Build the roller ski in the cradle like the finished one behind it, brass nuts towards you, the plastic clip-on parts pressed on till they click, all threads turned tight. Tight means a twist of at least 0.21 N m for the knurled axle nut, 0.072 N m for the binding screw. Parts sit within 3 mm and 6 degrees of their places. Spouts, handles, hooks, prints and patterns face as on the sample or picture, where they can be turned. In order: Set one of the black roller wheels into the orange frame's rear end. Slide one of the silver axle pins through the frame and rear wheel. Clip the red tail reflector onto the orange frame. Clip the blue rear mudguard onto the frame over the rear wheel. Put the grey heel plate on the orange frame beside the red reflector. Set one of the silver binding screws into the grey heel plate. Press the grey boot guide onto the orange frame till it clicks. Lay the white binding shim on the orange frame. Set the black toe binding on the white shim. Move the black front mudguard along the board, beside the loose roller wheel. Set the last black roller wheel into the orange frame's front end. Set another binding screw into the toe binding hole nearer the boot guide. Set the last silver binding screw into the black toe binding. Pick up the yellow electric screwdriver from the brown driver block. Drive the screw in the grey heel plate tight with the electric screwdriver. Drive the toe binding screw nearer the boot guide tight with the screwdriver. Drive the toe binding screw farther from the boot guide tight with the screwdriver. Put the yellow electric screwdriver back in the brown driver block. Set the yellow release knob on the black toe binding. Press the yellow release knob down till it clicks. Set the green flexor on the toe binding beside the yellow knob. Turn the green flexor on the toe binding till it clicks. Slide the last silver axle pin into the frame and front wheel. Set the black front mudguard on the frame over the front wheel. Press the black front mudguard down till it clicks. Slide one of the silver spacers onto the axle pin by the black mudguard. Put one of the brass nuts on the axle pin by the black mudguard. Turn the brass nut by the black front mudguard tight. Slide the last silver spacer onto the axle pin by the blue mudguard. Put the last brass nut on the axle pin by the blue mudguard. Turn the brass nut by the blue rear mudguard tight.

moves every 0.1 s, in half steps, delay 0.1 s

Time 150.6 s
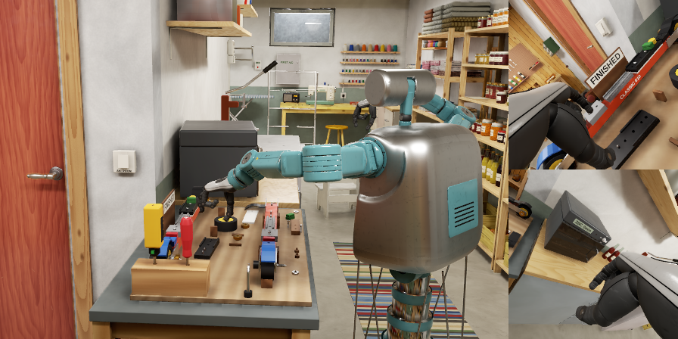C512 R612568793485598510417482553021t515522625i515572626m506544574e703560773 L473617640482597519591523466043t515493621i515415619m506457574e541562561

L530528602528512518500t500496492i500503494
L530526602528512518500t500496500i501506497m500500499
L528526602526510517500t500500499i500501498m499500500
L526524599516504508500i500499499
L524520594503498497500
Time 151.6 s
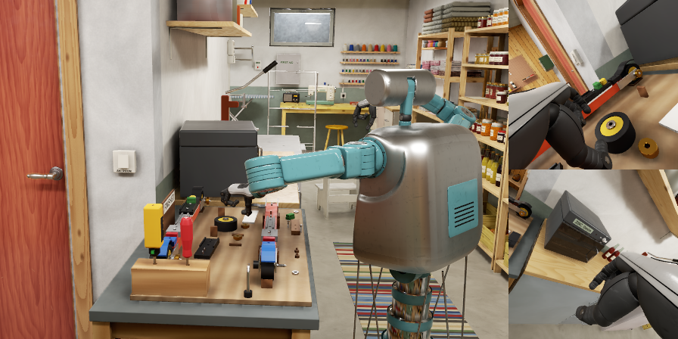C512 R612568793485598510417482553021t515522625i515572626m506544574e703560773 L486629692478591535589533469033t515486609i515420610m506457574e507575597

L519518584478484478500
L519516584478484478500
L519516584478484478500
L519518584478484478500
L519520582479484480500
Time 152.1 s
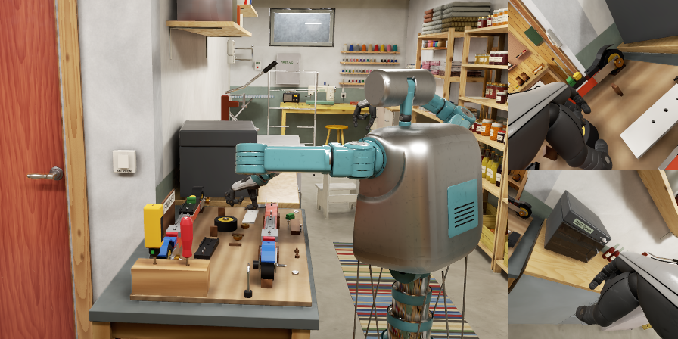C512 R612568793485598510417482553021t515522625i515572626m506544574e703560773 L491634713493599514597509478033t515486609i515420610m506457574e500573632

L517522569482486484500
L515524551487490487500
L512524527494496492500e515506545
L507518511499498497500
hold
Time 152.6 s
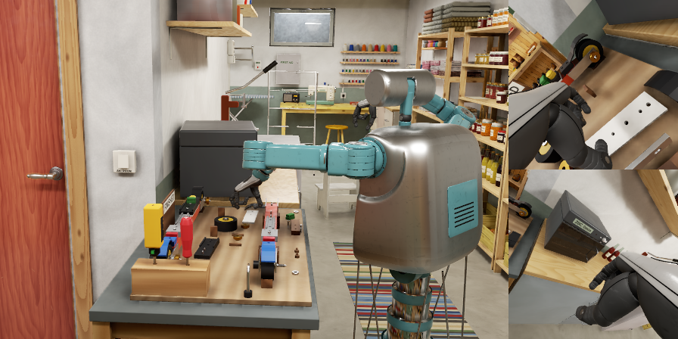C512 R612568793485598510417482553021t515522625i515572626m506544574e703560773 L496640728507600499599493489033t515486609i515420610m506457574e505575655

L500504500
hold
hold
hold
L501504498
L501510498
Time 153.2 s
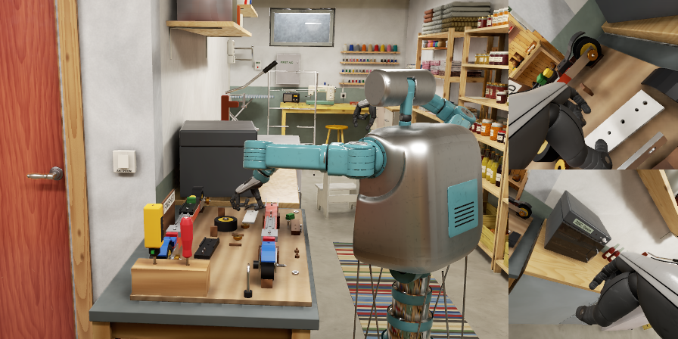C512 R612568793485598510417482553021t515522625i515572626m506544574e703560773 L496641728507600499599493489033t515486609i515420610m506457574e505575655

L503516499
L503520499500502500500
L503520499
L503518499
L506514500
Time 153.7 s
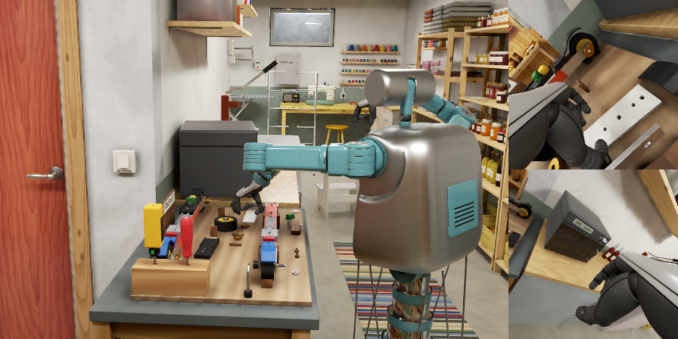C512 R612568793485598510417482553021t515522625i515572626m506544574e703560773 L497645728507600499599493488033t515486609i515420610m506457574e505577655

L508512501
L506508500
L504506499
L503508499
L502512501
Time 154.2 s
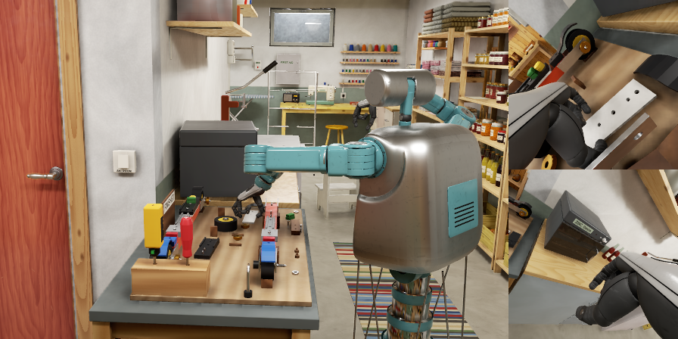C512 R612568793485598510417482553021t515522625i515572626m506544574e703560773 L498648728507600499599493488033t515486609i515420610m506457574e506579656

L500514500
L502518501
L502518501t501497497i501503499
Lt501495497i501505500
hold
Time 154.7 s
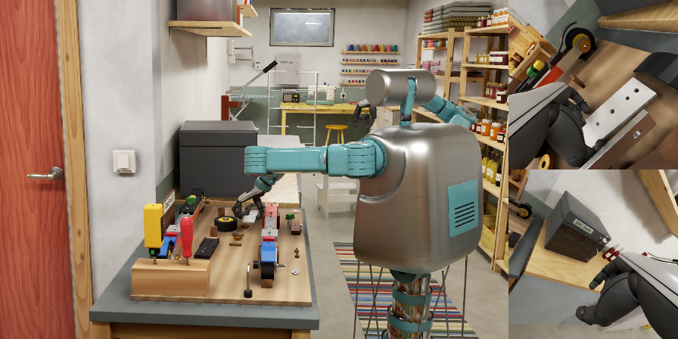C512 R612568792485598510417482553021t515522625i515572626m506544574e703560773 L498650728505600500599495488032t515486609i516422607m506457574e506580656

Lt501495499
Lt501495500i501504501
hold
Lt500502500i500502501
Lt500499499i500503500m500500499
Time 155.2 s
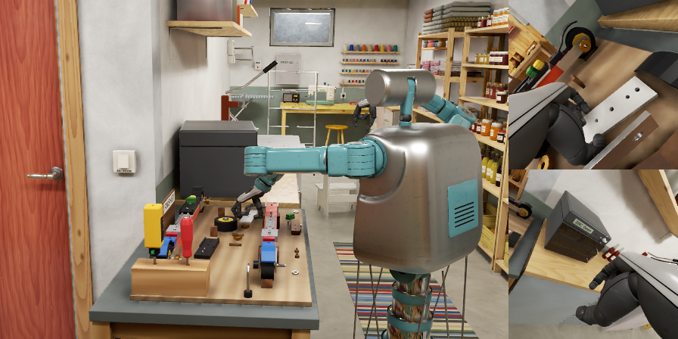C512 R612568792485598510417482553021t515522625i515572626m506544574e703560773 L498650728505600500599495489024t517479607i516423606m506457574e506580656

Lm500500498
Lm500500497
Lm500500497
Lt500499500
hold
Lm500500499
L504506501
L499500502
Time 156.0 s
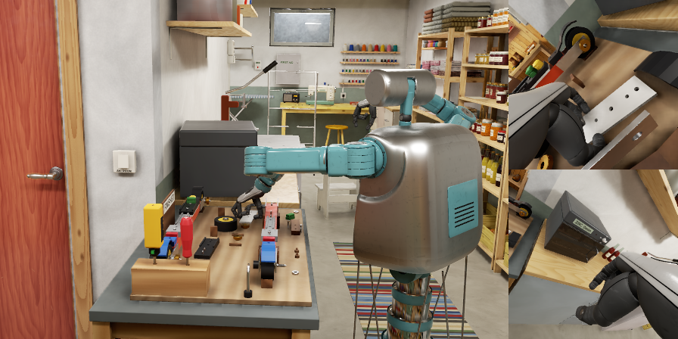C512 R612568793485598510417482553021t515522625i515572626m506544574e703560773 L498650728506600500599494489024t516479606i516423606m507457570e506580656

L491486501
L479468501499502497500i500503501
L472456501500508500500t500497500i500503500
L479456501500518500500i500504500m500500499e492470485
L489460501500526500500t501495499i501504499
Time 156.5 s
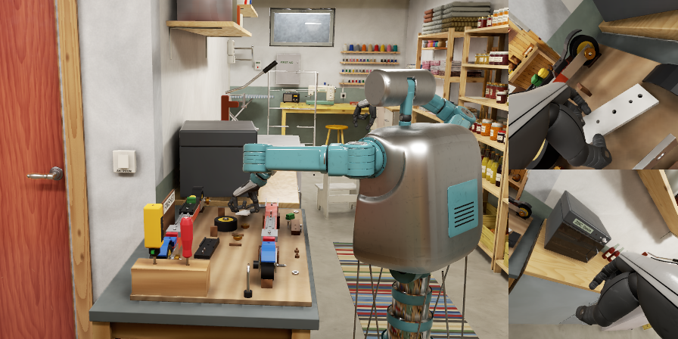C512 R612568793485598510417482553021t515522625i515572626m506544574e703560773 L494643728507600499598493484024t516479606i516425607m507457570e505577654

L496462501500534500500i501505499m500500498
L500464500502538501500t501494498i501506498
L500464500502538501500t500493498m500499498
L500464500502538501500t500492498i501508498
L500466500500538500500t500491498m500499498
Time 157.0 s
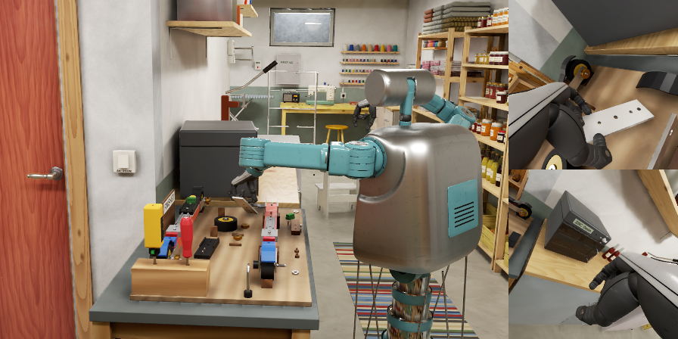C512 R612568793485598510417482553021t515522625i515572626m506544574e703560773 L493634728506600498589494454024t517479607i517425607m507456567e502571646

L500464500500538500500i501509498
L500464500502538501500
L501468498502538501500t501489497i502510496m500500498e497482472
L506474494502540501500
L511482487502540501500t501488496i502512495m500500498
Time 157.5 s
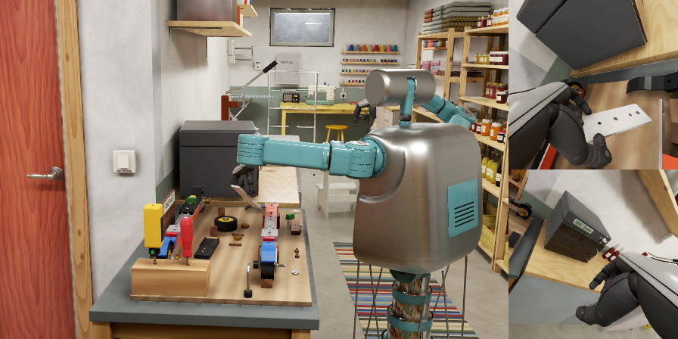C512 R612568793485598510417482553021t515522625i515572626m506544574e703560773 L493625728504600497567495426024t517479607i517425608m507455565e501568639

L515492480502538501500
L518498477500538500500
L523502474500538500500
L524502472500540500500
L522502471502540501500
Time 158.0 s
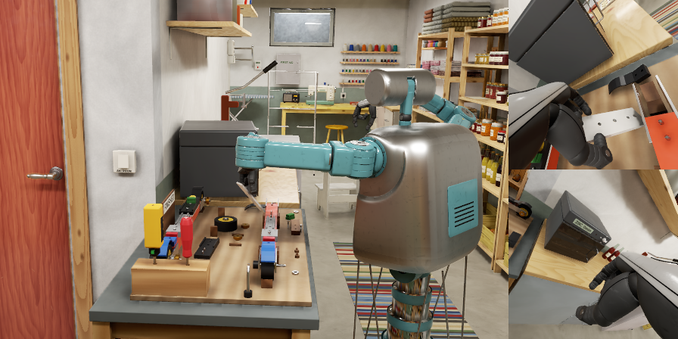C512 R612568793485598510417482553021t515522625i515572626m506544574e703560773 L497623722502600497537496407024t518479607i516426607m507455564e500568629

L522502471502538501500
L524502472500538500500t500492498i501506499m500500499
L521502473500540500500i500503501
L517502480500534500500t499506503i499499505m500501511e502496482
L508502490t500504503i499500504e501496492
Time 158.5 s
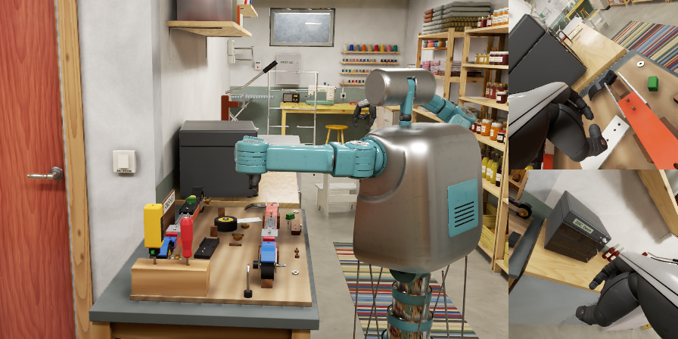C512 R612568793485598510417482553021t515522625i515572626m506544574e703560773 L503624715500600498503498400003t518465603i518439604m507455563e501570621

Lt500501503i500502503
Li500504501
L500500500500500500500t500496500i500505500
Lt500496500i501505500
L500500500i501505500
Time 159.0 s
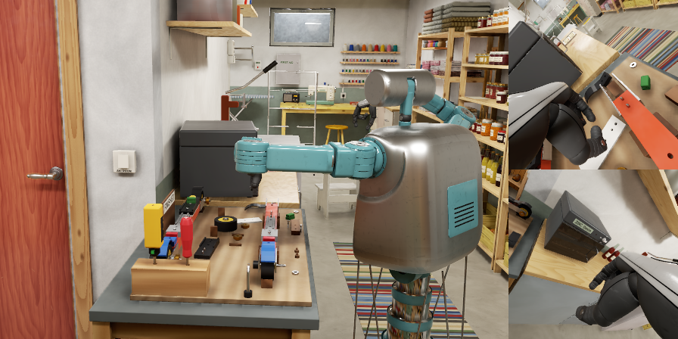C512 R612568793485598510417482553021t515522625i515572626m506544574e703560773 L504624714500600498498498400003t517466606i518442608m507456574e501569620

Li501505500
Lt500498500i500505500
Lt500498500
Lt500501500i499494500
L496504501500496500500t500508501i499488500
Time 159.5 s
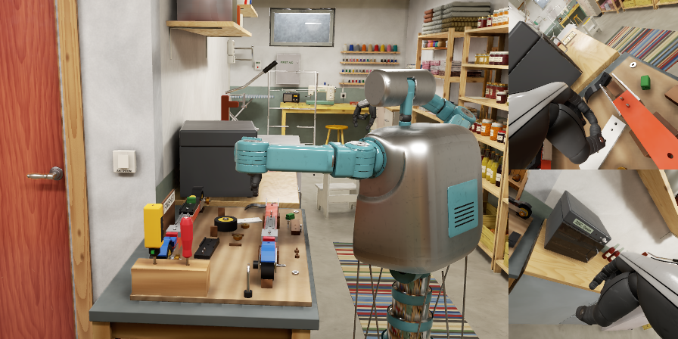C512 R612568793485598510417482553021t515522625i515572626m506544574e703560773 L504624714500600498498498400000t518463607i519448608m507456574e501569620

L491510503500490500500t499513501i498483500
L481520506502482501500t499516500i498482499
L474530508502474501500t498516503i497483502
L470534509502468501500t498512502
L467536510502466501500
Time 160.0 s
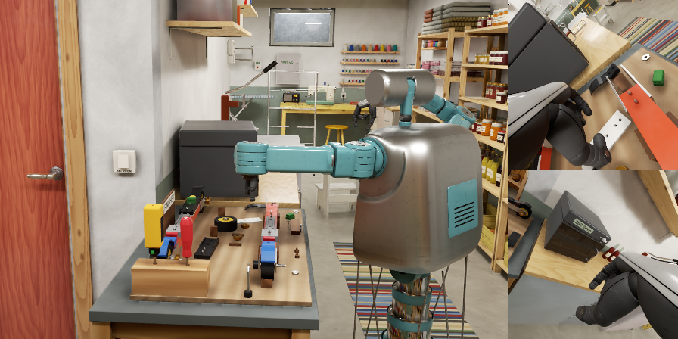C512 R612568793485598510417482553021t515522625i515572626m506544574e703560773 L499628716500600498513498401026t516481609i516424609m507456575e500570620

L467536510502466501500
L469536511502468501500i500499500
L474536508502474501500
L482536505502480501500
L491528503
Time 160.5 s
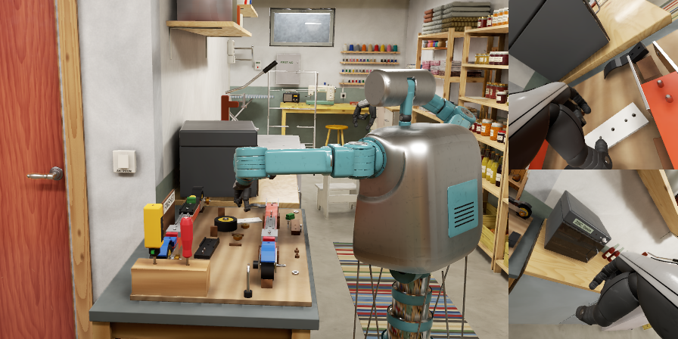C512 R612568793485598510417482553021t515522625i515572626m506544574e703560773 L492638718501600500540500408033t515486609i515420610m507456575e500574624

L497518501
L500508500499500502500
hold
L500500500
hold
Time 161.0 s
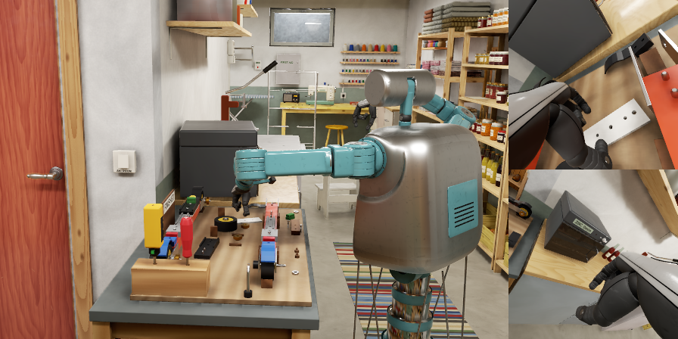C512 R612568793485598510417482553021t515522625i515572626m506544574e703560773 L491641718500600500543500410033t515486609i515420610m507456575e500576625

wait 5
L500504500
L502510501
L502518501e500502506
L500524500e500504506
L500526500e501506504
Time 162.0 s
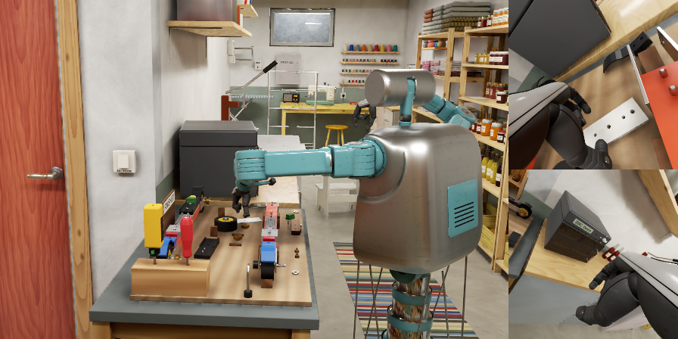C512 R612568793485598510417482553021t515522625i515572626m506544574e703560773 L491643718500600500542500409033t515486609i515420610m507456575e500577626

L500528500
L500524500
L500522500
L500518500
L500516500t501498498i501503498
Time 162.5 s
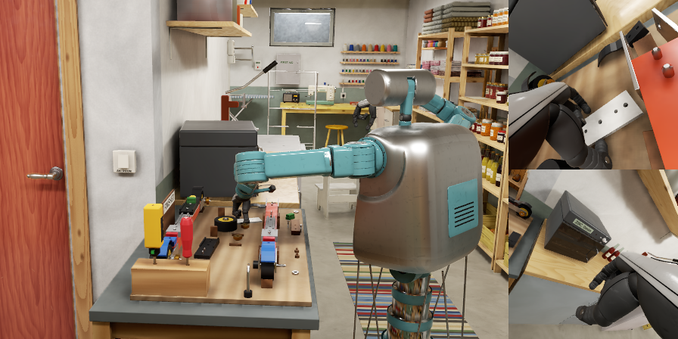C512 R612568793485598510417482553021t515522625i515572626m506544574e703560773 L491649719500600500543500410033t515486609i515420610m507456575e500579627

L500516500t501495498i501505498
L500516500
Lt501495499i501505499
Li500505500
Lt502495499
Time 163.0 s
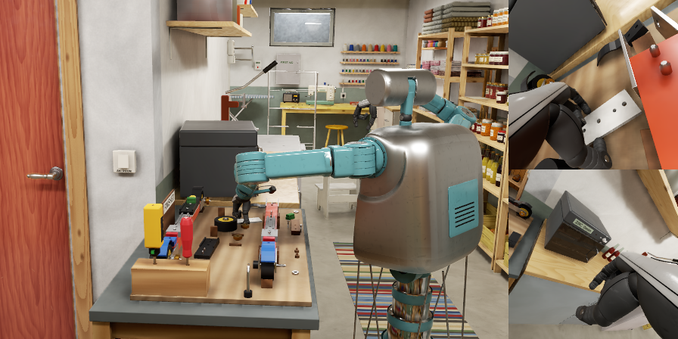C512 R612568792485598510417482553021t515522625i515572626m506544574e703560773 L491650718500600500543500410029t515484607i516424607m507456575e500579627

Lt501496500i500505500
Lt501497500i500502500m500500499
Lt501493499i501506499m500500497
Lt501489498i502510497
Lt501488497m500500497
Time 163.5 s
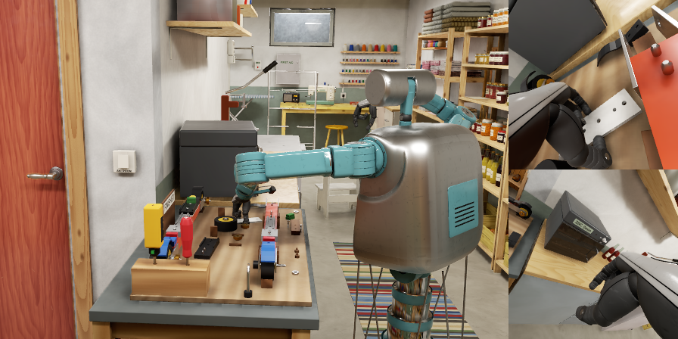C512 R612568793485598510417482553021t515522625i515572626m506544574e703560773 L491650719500600500543501410025t516481606i517426607m507456573e500579627

Lt501488497i502511496m500500497
Lm500500497
Lm500500497
hold
Lm500500497
hold
L500508500
L501504503m500500497
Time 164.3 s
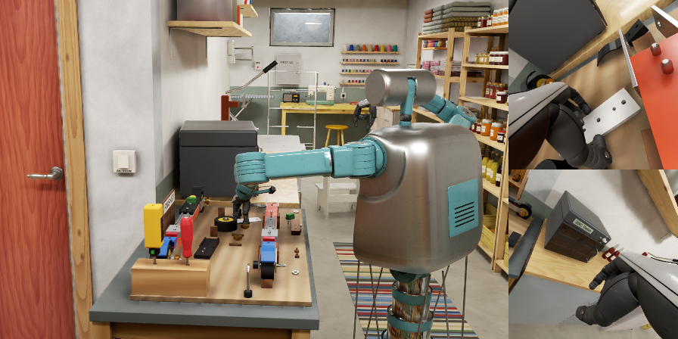C512 R612568793485598510417482553021t515522625i515572626m506544574e703560773 L491650719500600500542501409025t516480606i517426607m507456566e500579627

L500498506
L501490509
L499480510t500489497i502512496m500499498
L499470508
L500464506
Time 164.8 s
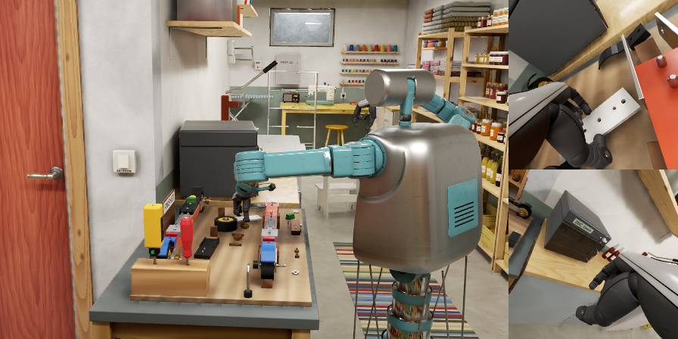C512 R612568793485598510417482553021t515522625i515572626m506544574e703560773 L491647720500600500543500409024t517480607i517426607m507456563e500579628

L501460504
L501458504
L501464504
L501474503
L500486500
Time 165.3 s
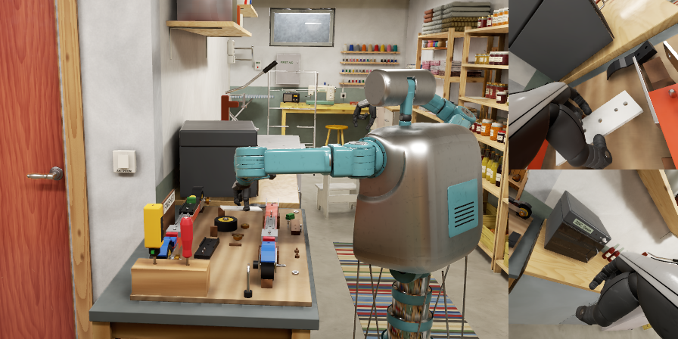C512 R612568793485598510417482553021t515522625i515572626m506544574e703560773 L491638722500600500543500409025t517480607i517426607m507455562e500575628

hold
hold
hold
L499490502
L500480500
L500464500
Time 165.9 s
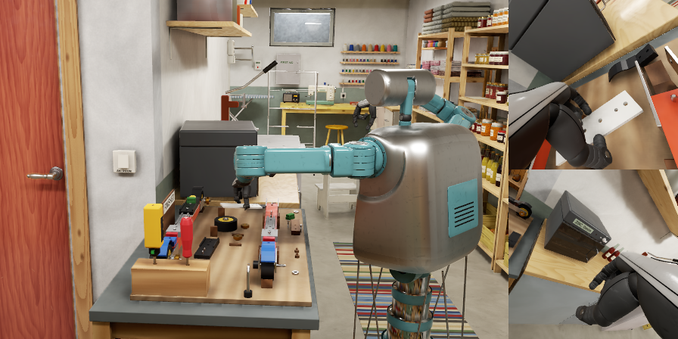C512 R612568793485598510417482553021t515522625i515572626m506544574e703560773 L491635722500600500543500409025t517480607i517426607m507455562e500574628

L501452498500502500500e500474494
L506456496501510498500
L509468490499520497500
L511482485498528499500
L514492483498534499500
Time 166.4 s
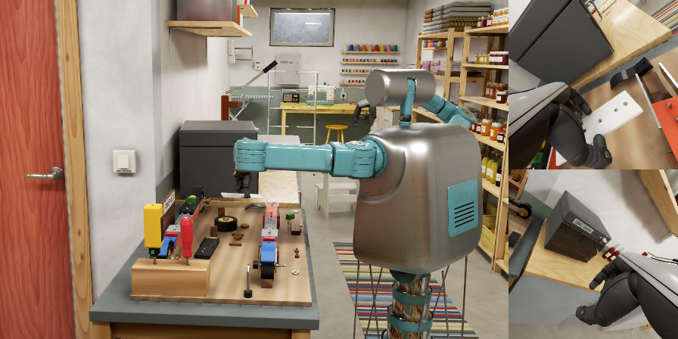C512 R612568793485598510417482553021t515522625i515572626m506544574e703560773 L493625720501600500533499406025t517480607i517426607m507455562e500570625

L517498480499538497500
L517500480499540497500
L517500480499540497500
L517500480497538497500
L518500478497538497500
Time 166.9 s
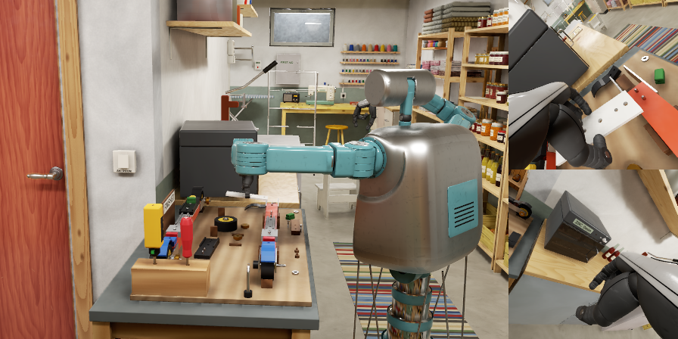C512 R612568793485598510417482553021t515522625i515572626m506544574e703560773 L497625715502600498499498400025t517480607i517426607m507455562e500571621

L517500480498540499500
L517500480498540499500
L517500480499538497500
L517500480499538497500t499489496e499502502
L517500480497538497500e499498508
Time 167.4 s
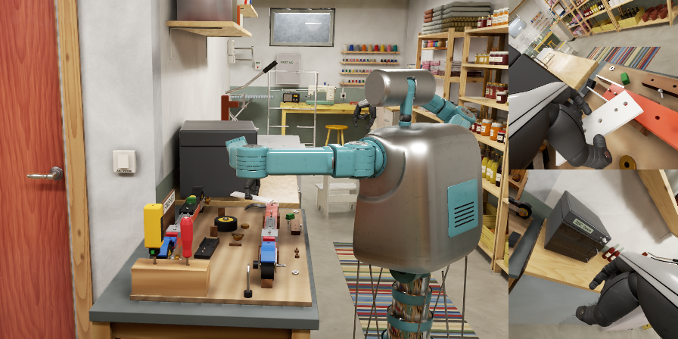C512 R612568793485598510417482553021t515522625i515572626m506544574e703560773 L502625710502600496465497406025t517480607i517426607m507455562e501573620

L517498480496540499500
L519498481498540499500
L517502480499538497500
L517500480499538497500
L517500480498538499500
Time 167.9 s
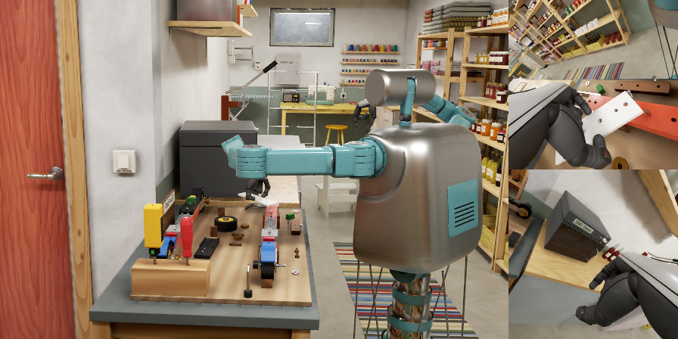C512 R612568793485598510417482553021t515522625i515572626m506544574e703560773 L506625704502600494434497425025t516480607i517426607m507455562e500573622

L517500480496538499500
L517498480497538497500
L519498481499540497500
L519500481498540499500e499496516
L517500480496538499500e499494515
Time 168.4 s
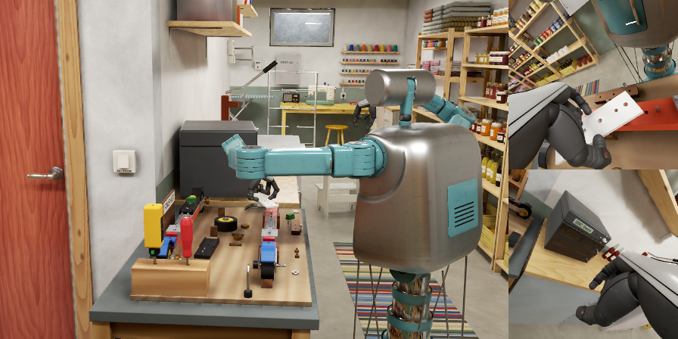C512 R612568793485598510417482553021t515522625i515572626m506544574e703560773 L511624699501600492412497453025t516480607i517426607m507455562e500574625

L517498480497538497500e500496513
L517500480499538497500
L517500480498538499500
L517502480496536499500
L516508484497530497500
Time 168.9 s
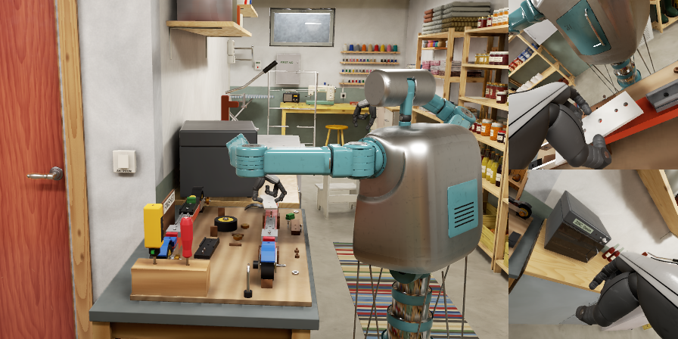C512 R612568793485598510417482553021t515522625i515572626m506544574e703560773 L515624694499599490401497486025t516480607i517426607m507455562e500574629

L510516489499522497500
L504516493500512500500
L503514499
L502508501
L500504500
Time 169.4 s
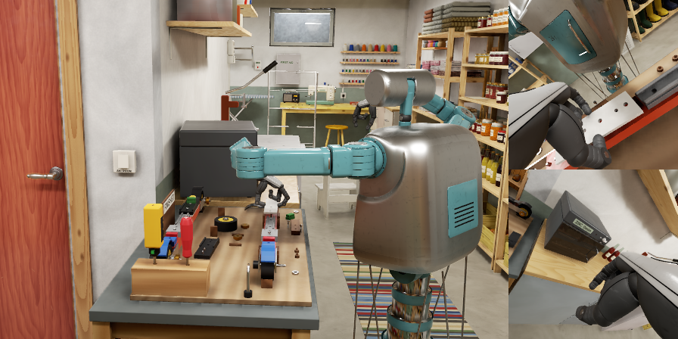C512 R612568793485598510417482553021t515522625i515572626m506544574e703560773 L517628692498599489400498500025t516480607i517426607m507455562e500576631

hold
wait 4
L500502500497498501500
L502504501496498501500
L502508501
L502510501498500499500
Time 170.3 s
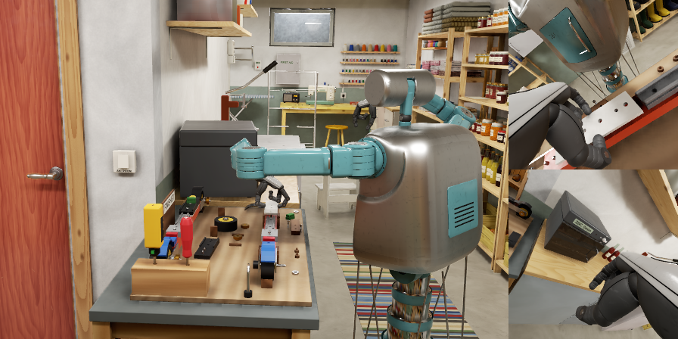C512 R612568793485598510417482553021t515522625i515572626m506544574e703560773 L517628691498599488400498498025t516480607i517426607m507455562e500576631

L500514500
L500514500
L500514500
L500514500
L500510500
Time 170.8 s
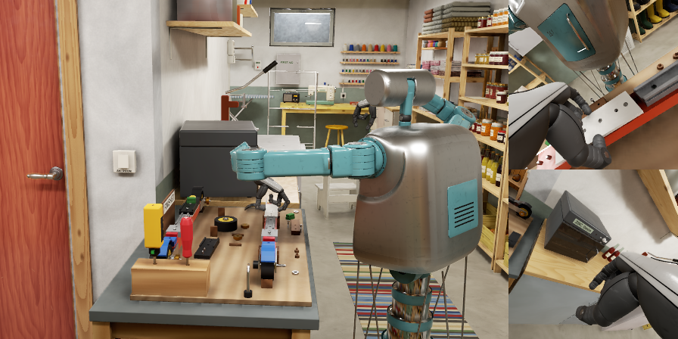C512 R612568793485598510417482553021t515522625i515572626m506544574e703560773 L517632691498599487400498499025t516480607i517426607m507455562e500577632

L500506500
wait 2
Lt500494498i501506498
L500504500t499500500i500501500
Lt500501500i500499500
Lt500502500i500498500
Lt499503500i499497500
Lt499503500i500497500
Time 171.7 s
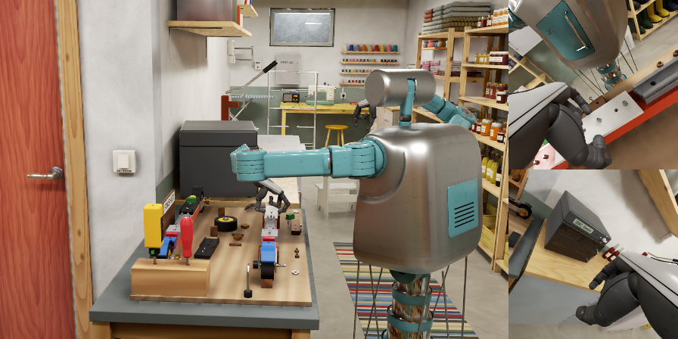C512 R612568793485598510417482553021t515522625i515572626m506544574e703560773 L518633691498599487400498498026t516481606i517425607m507455562e500578632

Lt499506503i499495504m500501504
Lt500504503i499497503m500501506
Lt500503502
Lm500500506
L500492500m500500506
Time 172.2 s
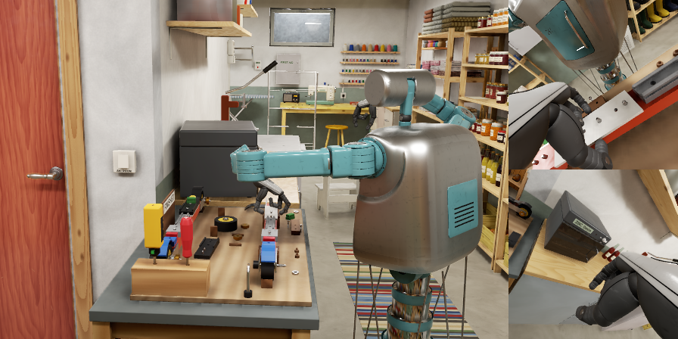C512 R612568793485598510417482553021t515522625i515572626m506544574e703560773 L518634691498599487400498498034t515487609i516420610m507456567e500578632

L500478500
L500466500m500500503e499480497
L500464500
L500472500
hold
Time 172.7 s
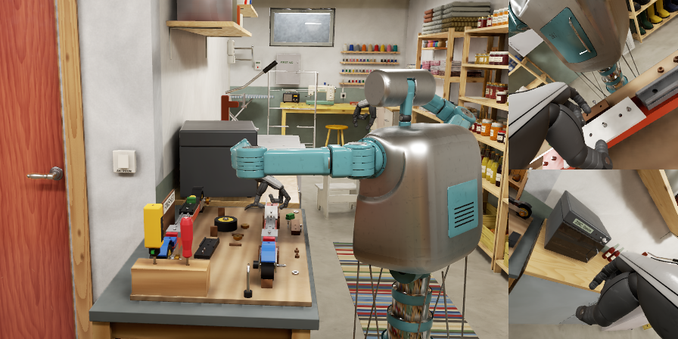C512 R612568793485598510417482553021t515522625i515572626m506544574e703560773 L517628691498599487400498498034t515487609i516420610m507456573e500575632

hold
L500500500
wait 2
Lt501501504i500497505m499500505
Lt503508511i502489512m499496522
Lt501516514i503480514m498475543
Lt500522510i507479509m500451545
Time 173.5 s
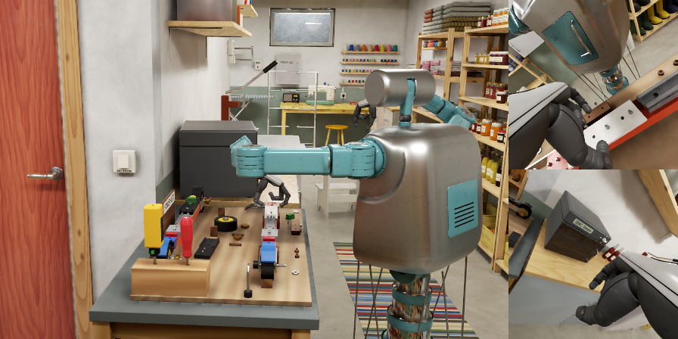C512 R612568793485598510417482553021t515522625i515572626m506544574e703560773 L517626691498599487400498498038t516489613i516416616m506457580e500575632

Lt499518504i506489503m499442530
Lt500509501i505494500m502461510
Lt499504500m502478501
hold
Lm501496500
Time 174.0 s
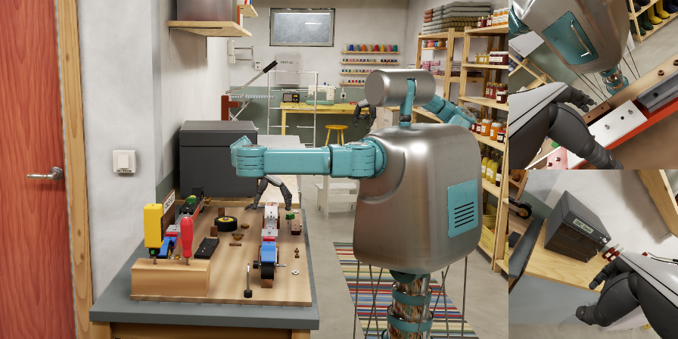C512 R612568793485598510417482553021t515522625i515572626m506544574e703560773 L517626691498599487400498498096t516511623i523395624m506398625e500575632

L500498500t499498501i500507502m500503500
L500488500500498500500t500492501i500512501m500510499
L499478497499496502500t500487501i500515501m500511500
L494472494499488502500t500487501i501511500m500512500
L487474489502480501500i501504499m500511500
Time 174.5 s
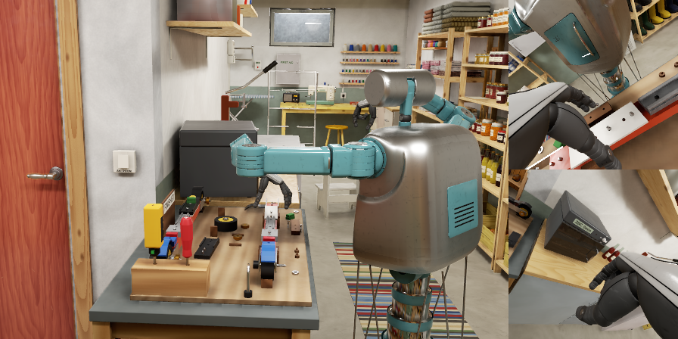C512 R612568793485598510417482553021t515522625i515572626m506544574e703560773 L517624691498599487400497497088t515506624i523406626m507402625e500574631

L480486485502470501500i500504500m500505500
L477500480502464501500t500498498m500505500
L477506480501462503500t500504499i500504500
L477506480501462503500t500495500i500506500m500507499
L477506480501462503500t500497500i500501500m500501500
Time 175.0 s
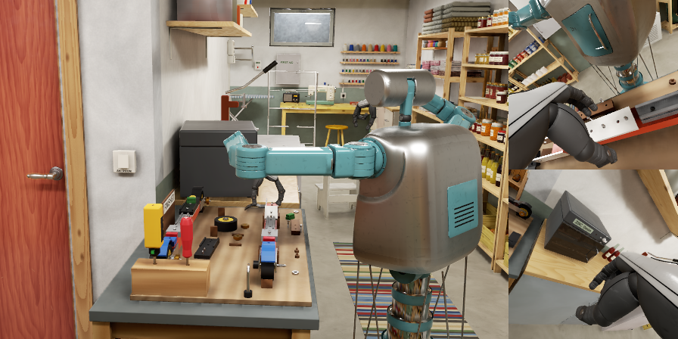C512 R612568793485598510417482553021t515522625i515572626m506544574e703560773 L513621687500599488405496470068t515496625i524413625m506413625e500573621

L477506480502462501500t500494500i500502500m500502500e509494446
L477506480502462501500t500499499i500497500m500497500
L475504479501462503500m500498500
L475506479503462503500t500501500
L477506480503462503500
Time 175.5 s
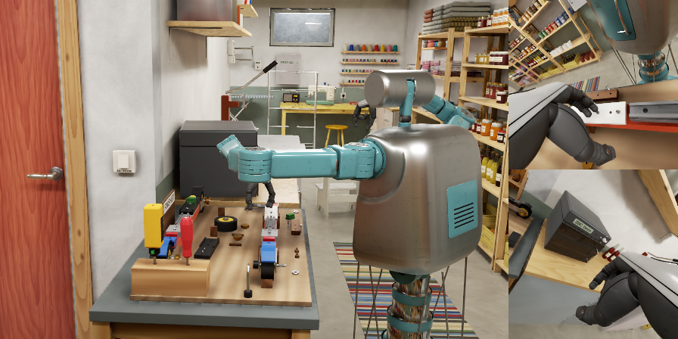C512 R612568793485598510417482553021t515522625i515572626m506544574e703561773 L507622682502599489421495439064t515493624i524414625m507414625e503573607

L477506480501462503500
L477506480501462503500
L477506480502462501500
L477504480504462501500
L477504480501462503500
